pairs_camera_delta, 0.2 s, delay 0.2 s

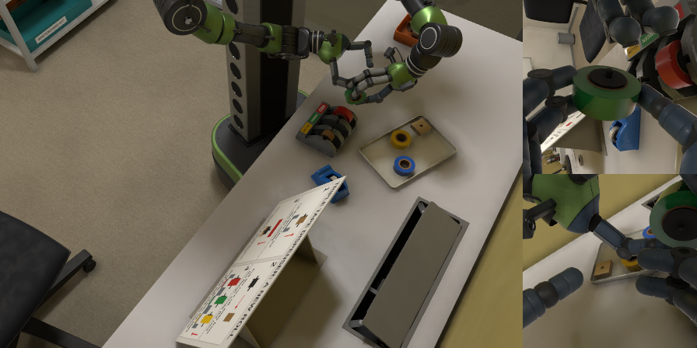R 273 -261 1323, 71 68 -20, -69 72 -2, 40, tips 0 -29 129, 12 28 131, -12 27 130. L 247 -201 1288, -88 38 28, 42 33 85, 42, tips 0 30 144, 12 -35 146, -12 -25 146. Base. Camera 1127, 0 -53 -85

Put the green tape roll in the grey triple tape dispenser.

R: position x=+24 y=-38 z=+31 rotation rx=+3.7 ry=+9.6 rz=-13.0 grip=-1 thumb thumb_x=+0 thumb_y=+0 thumb_z=+0 index index_x=+0 index_y=-2 index_z=-1 middle middle_x=+0 middle_y=+0 middle_z=+0 | L: position x=-31 y=+28 z=+7 rotation rx=-4.2 ry=+32.9 rz=+17.5 grip=-15 thumb thumb_x=+0 thumb_y=-9 thumb_z=-2 index index_x=+0 index_y=+16 index_z=-4 middle middle_x=+0 middle_y=-2 middle_z=+0
